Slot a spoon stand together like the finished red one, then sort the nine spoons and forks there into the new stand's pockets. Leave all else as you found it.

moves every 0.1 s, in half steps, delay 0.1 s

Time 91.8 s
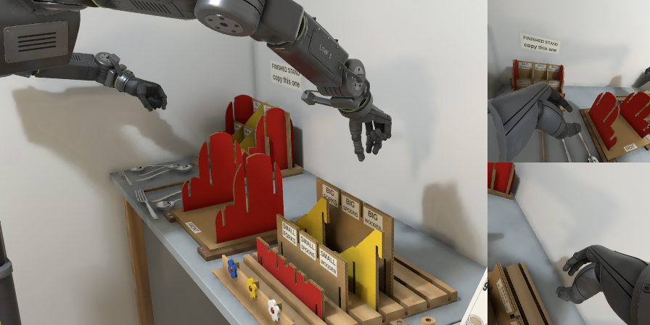C518 R558597558506600505567492574028t513519604i520560605m506560605r492534555l482533550e496515494 L436596687533559427411494456014t513479605i513443606m505463562r492466555l482467550e342552667

R592516433496542493500
R583514440494538494500e513520546
R566512450494532496500e510518543
R542506469496522495500e509514533
R522504484e503506522
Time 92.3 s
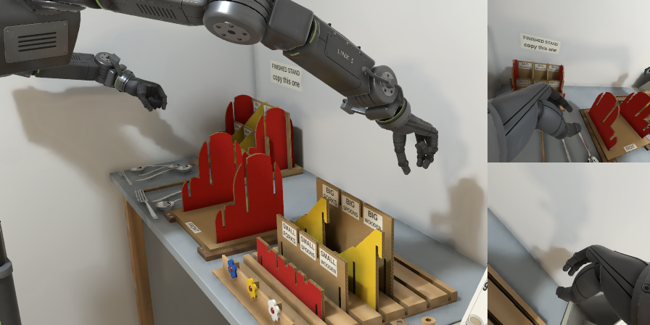C518 R576600545510599500584492553028t513519604i520560605m506560605r492534555l482533550e498518501 L436596687533560427411494456014t513479605i513443606m505463562r492466555l482467550e342552667

R506500494e501504510
Re503502508
hold
hold
hold
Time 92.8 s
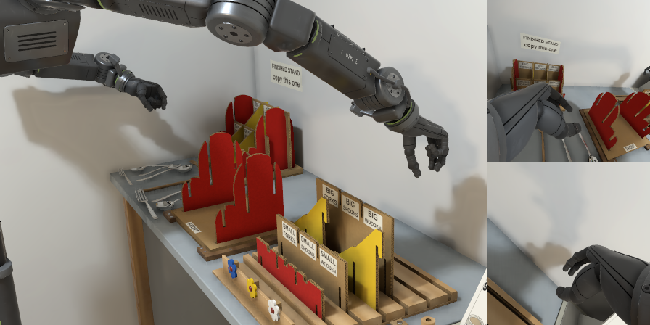C518 R580601542512599498588490547028t513519604i520560605m506560605r492534555l482533550e499519503 L436596687533559427411494456014t513479605i513443606m505463562r492466555l482467550e342552667

hold
hold
R496498499
hold
R496498499
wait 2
B499500500
B491503499
R496498499 B478509496
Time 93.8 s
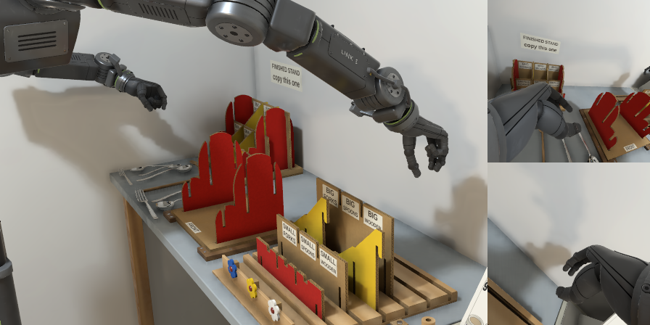C518 R580601542512599498588491547028t513519604i520560605m506560605r492534555l482533550e499519503 L436597687533559427411494456014t513479605i513443606m505463562r492466555l482467550e342552667

B464514494
B455518493
B453518493
B458516493
B470511495
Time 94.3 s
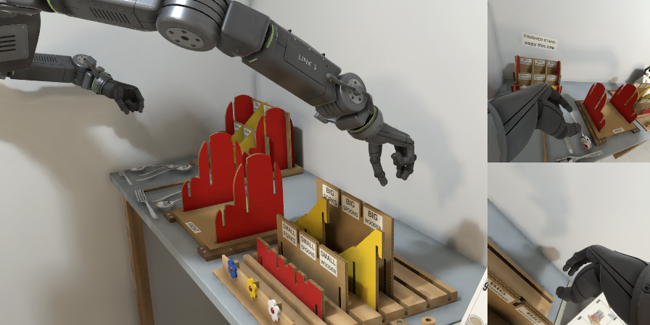C518 R560600532512599498589490545028t513519604i520560605m506560605r492534555l482533550e478519495 L418596680531560426410495458014t513479605i513443606m505463562r492466555l482467550e323552663

B486506498
hold
hold
hold
hold
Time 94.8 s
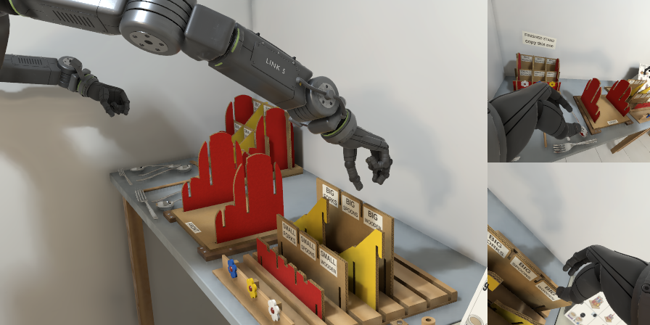C518 R552601530512599497589491544028t513519604i520560605m506560605r492534555l482533550e469519493 L413597678530559425409494458014t513479605i513443606m505463562r492466555l482467550e318552661

hold
hold
hold
hold
hold
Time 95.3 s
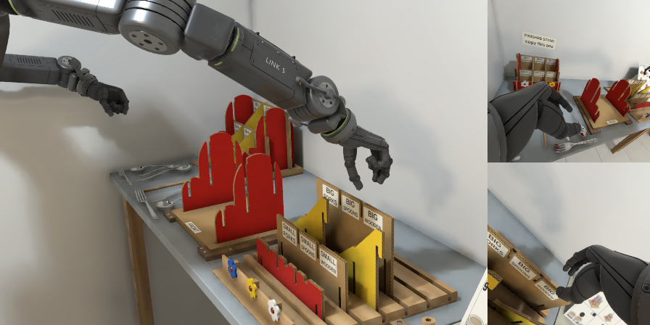C518 R551601529512599498589490544028t513519604i520560605m506560605r492534555l482533550e469519493 L411596678531559426409495458014t513479605i513442606m505463562r492466555l482467550e317552661

hold
hold
R495512497
R497530499
R500540500
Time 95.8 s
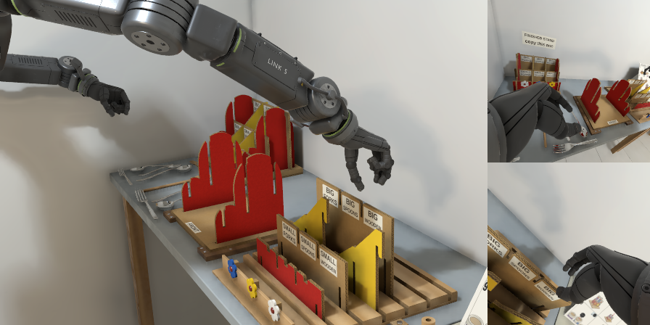C518 R552601529512599497589490544028t513519604i520560605m506560605r492534555l482533550e469520493 L412596678531559426409495458014t513479605i513443606m505463562r492466555l482467550e317552661

R503534501
R500522500
hold
hold
hold
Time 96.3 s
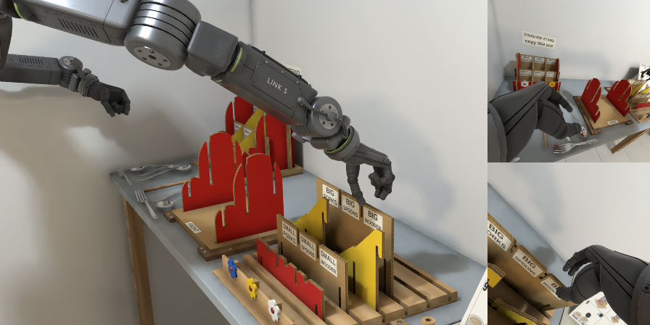C518 R552608529512599497589491544028t513519604i520560605m506560605r492534555l482533550e469525497 L412597678530559426409494458014t513479605i513442606m505463562r492466555l482467550e317552661

hold
hold
hold
R500516500
R502534499t500502500i500497500m500497500
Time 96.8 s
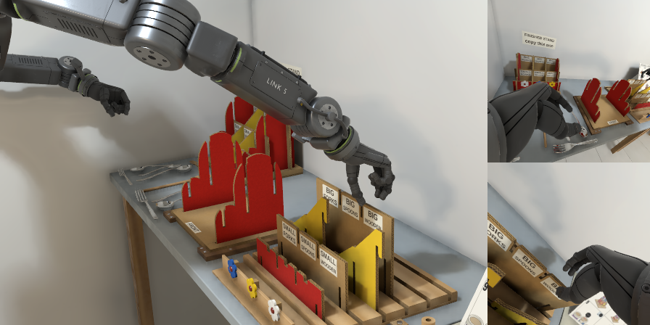C518 R552608529512599497589491544028t513519604i520560605m506560605r492534555l482533550e469525497 L412597678530559426409494458014t513479605i513442606m505463562r492466555l482467550e317552661

R502548499t500504500i500494500m500495500
R500546500t500504500
R497532499t500504500i500494500m500495500
Rt500504500i500494500m500495500
Ri500494500m500495500
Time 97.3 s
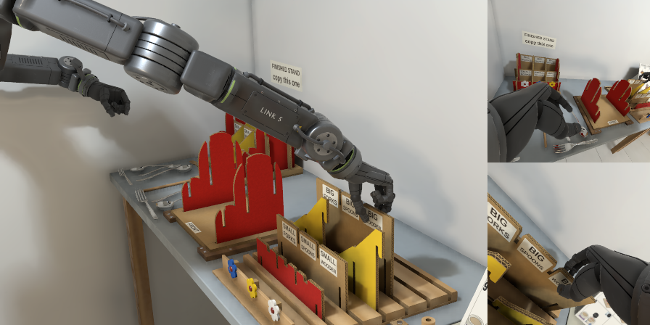C518 R553617529511599498589491544017t513524604i520553606m506554605r492534555l482533550e467536504 L412597678531559426409494458014t513479605i513442606m505463562r492466555l482467550e317552661

Rt500503500i500494500m500495500
R497498499t500504500i500494500m500495500
Rt500504500i500494500m500495500
Rt500504500i500495499m500495500
Rt500501500i499498499m500495500
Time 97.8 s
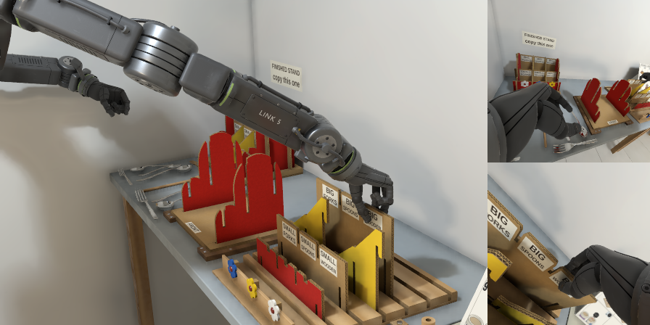C518 R553618529512599498589491544005t513528604i520546606m506547605r492534555l482533550e466537504 L412597678531559426409494458014t513479605i513442606m505463562r492466555l482467550e317552661

Rt500506498i498495498m499498498
Rt502518493i497490496m499494496r500500498l500500498
Rt503528486i496485493m499489492
Rt504529486i496484493m499488493r500500497l501500498
Rm500488493l501500498
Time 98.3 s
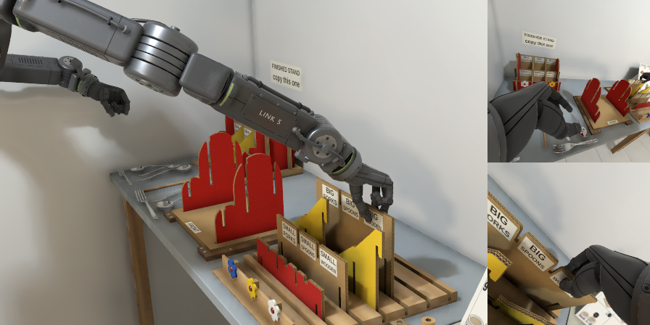C518 R553618529512599497589491544000t513531604i520544606m503544604r492534554l482533548e466537504 L412597678531559426409494458014t513479605i513442606m505463562r492466555l482467550e317552661

Ri495484492r500500498
Ri496483492r500500498l500500498
R496492499t503527486r500500498l500500498 L503496497
R498474501 L527482491507500502500
R496452501r500500498l500500498 L556464483514500504500
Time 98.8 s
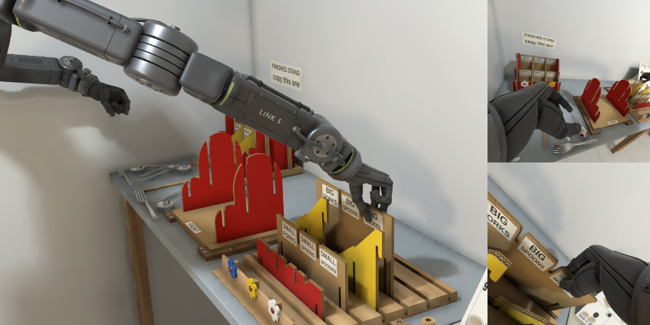C518 R553617529512599497589491544000t513531604i519544606m505544604r492534551l482533546e466537504 L413596678530560426409494458014t513479605i513443606m505463562r492466555l482467550e317552661

R491426510e522414459 L583446476521500506500
R482408516e520394453 L598436471524500509500
R476394523r500501498l500501499e507402445 L606432469526502508500
R472384529e495420441 L607432468526502508500
R471376533e487434443 L606432469528500508500
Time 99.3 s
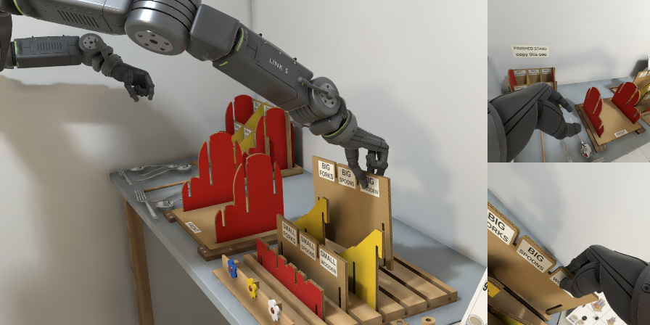C518 R551599532512599497589490544000t513531604i519544606m505544604r492534548l482534544e470519495 L432585673526573436409496458014t513479605i513442606m505463562r492466555l482467550e327549666

R472374537e487440456 L606432469528500508500
R472374537 L606432469528500508500
R471378539r499501499l500501499 L608432470526500508500
R467386551 L608434470526500508500
R458398565 L607434468526500508500
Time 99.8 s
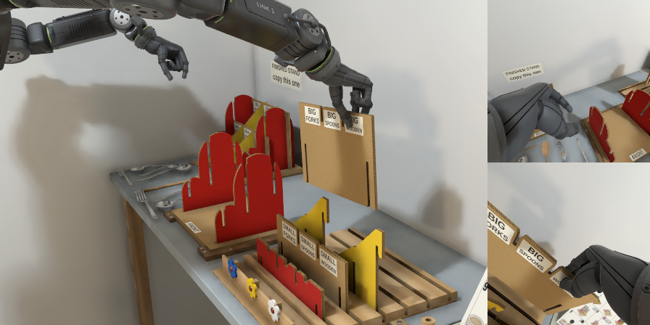C518 R546573540512599497589490544000t513531604i519544606m505544604r492535547l482535543e467506484 L457571667520586452409498458014t513479605i513442606m505463562r492466555l482467550e349544669

R450426584 L606434469528500508500
R442456598e517480537 L604434469528500508500
R438480610 L590442474523500507500
R435494613 L573454478519500506500
R433498613 L542472486512500504500
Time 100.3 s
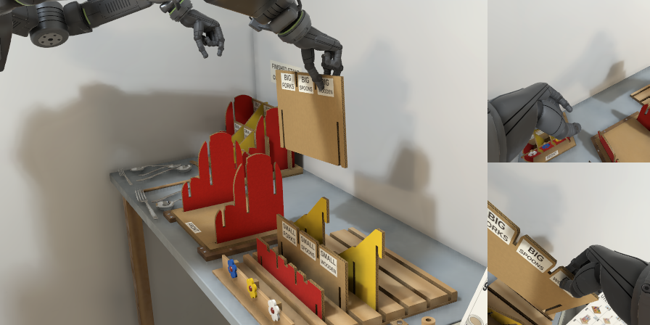C518 R535561560512599497589490544000t513531604i519544606m505544604r491535547l482535543e468501487 L480557661513594470409500458014t513479605i513442606m505463562r492466555l482467550e376535664

R432502611e525498574 L516486492
R432500611e522498577
R433502613503498501500t503527486m499489494r500501500e520498584
R433504613e516500592
R436502612
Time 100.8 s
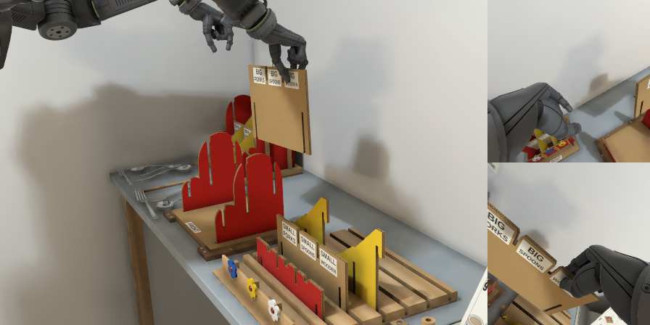C518 R520562585512599498589491544000t513531604i519544606m505544604r491536547l482535543e473501502 L484555660512596474409500458014t513479605i513442606m505463562r492466555l482467550e383530661

R438506610
R440508605
R449514587
R461516566e495508573 L496498499
R477512537e496508546
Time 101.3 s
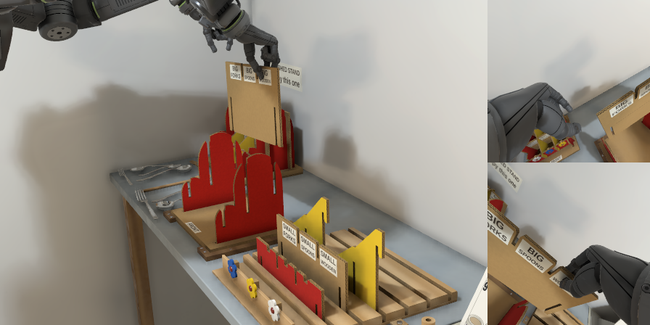C518 R508564608511599498589491545000t512531604i519544606m506544605r491536547l482535543e474502523 L484555660512596473409500458014t513479605i513442606m505463562r492466555l482467550e383531661

Re498502524
hold
hold
hold
hold
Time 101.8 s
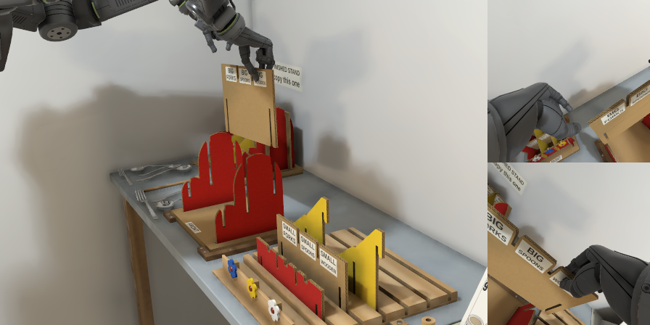C518 R506565611511599498589491545000t512531604i519544606m506544605r491536547l482535543e474502528 L484555660512596473409500458014t513479605i513442606m505463562r492466555l482467550e383531661

R498498501
hold
hold
hold
hold
hold
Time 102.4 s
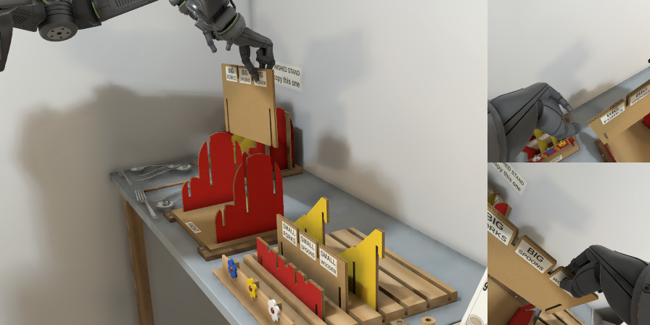C518 R506565611511599498589491545000t512531604i519544606m506544605r491536547l482535543e474502528 L484555660512596473409500458014t513479605i513442606m505463562r492466555l482467550e383531661

hold
L496498499
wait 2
R497500497504504499500
R499500496508506499500
R499500496511506501500
R499498498511506501500 L497498497
hold
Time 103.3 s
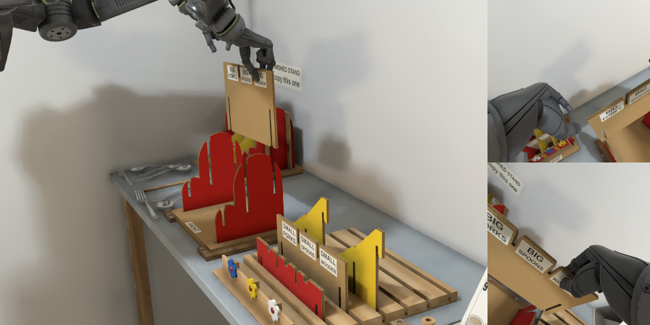C518 R507566611512599501590489542000t512531604i519544606m506544605r491536547l482535543e474503527 L483555660512596473409500458014t513479605i513442606m505463562r492466555l482467550e383531661

R497498499
hold
hold
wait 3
L501508491
L507520483
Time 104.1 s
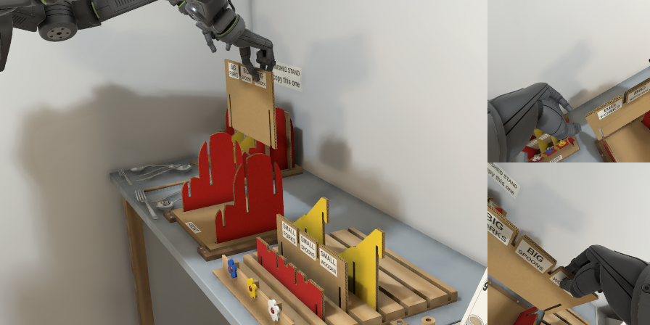C518 R507566611511599504591488540000t512531604i519544606m506544605r491536547l482535543e474504526 L483555660512596473409500458014t513479605i513442606m505463562r492466555l482467550e383531661

R497500499502500499500 L511530475
L510532473
L508530474
L508524478
L504514486
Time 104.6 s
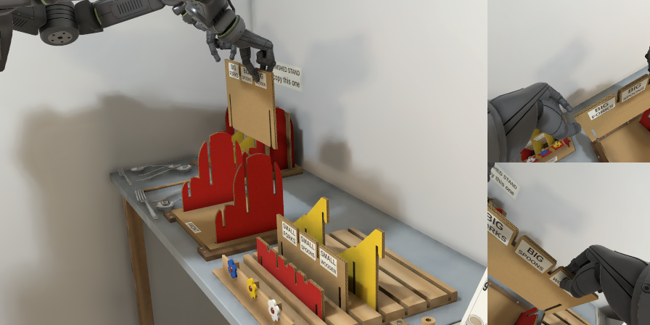C518 R507566611512599505591487540000t512531604i519544606m506544605r491536547l482535543e474504526 L486560656512596473409500458014t513479605i513442606m505463562r492466555l482467550e384534658

hold
hold
Lt500494500i500503500
Lt500492500i500506500
hold
